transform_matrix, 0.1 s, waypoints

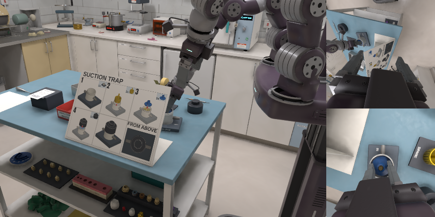R 508 -50 93, 40 13 -91, 30 -95 0, 36. L 367 265 370, 20 -31 -93, 25 93 -26, 94. Base. Camera 253 1008 613, 22 -87 -43, -97 -26 3
right matrix: 0.867 0.297 0.400 0.508 0.268 -0.955 0.129 -0.050 0.420 -0.004 -0.907 0.093; gripper: 0.036
left matrix: -0.948 0.249 0.197 0.367 0.181 0.934 -0.309 0.265 -0.261 -0.257 -0.930 0.370; gripper: 0.094
base: 0.000 0.000 0.000

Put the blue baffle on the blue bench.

right matrix: 0.868 0.297 0.399 0.509 0.269 -0.955 0.125 -0.050 0.418 -0.001 -0.909 0.094; gripper: 0.000
left matrix: -0.948 0.249 0.198 0.367 0.181 0.934 -0.309 0.265 -0.262 -0.257 -0.930 0.370
base: 0.001 0.000 0.001
